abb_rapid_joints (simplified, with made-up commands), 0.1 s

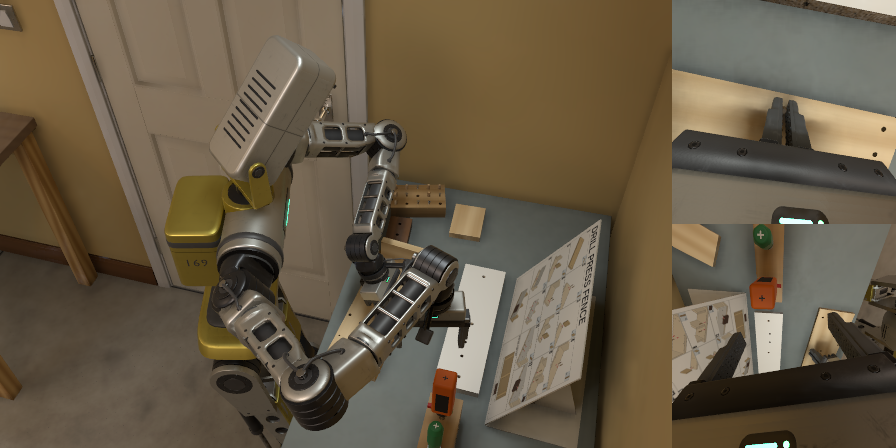R joints 122 58 -105 112 -70 95 142, 389 -250 315, 0 0 -100, -100 0 0, 104. L joints 72 24 -112 122 -143 74 89, 333 26 38, 36 -14 -92, -37 -93 0, 6. Torso joints 469. Base. Camera 302 -1019 1445, -6 69 -73, 100 4 -5
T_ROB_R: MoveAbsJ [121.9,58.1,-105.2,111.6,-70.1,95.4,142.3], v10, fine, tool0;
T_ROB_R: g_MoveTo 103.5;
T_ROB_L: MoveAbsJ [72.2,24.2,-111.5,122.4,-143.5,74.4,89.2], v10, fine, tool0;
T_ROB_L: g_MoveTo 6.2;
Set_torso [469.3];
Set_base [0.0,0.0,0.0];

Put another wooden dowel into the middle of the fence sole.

T_ROB_R: MoveAbsJ [122.0,58.1,-105.1,111.6,-70.0,95.5,142.3], v10, fine, tool0;
T_ROB_L: MoveAbsJ [72.3,24.0,-111.3,122.0,-142.4,74.4,88.8], v20, fine, tool0;
T_ROB_L: g_MoveTo 21.3;
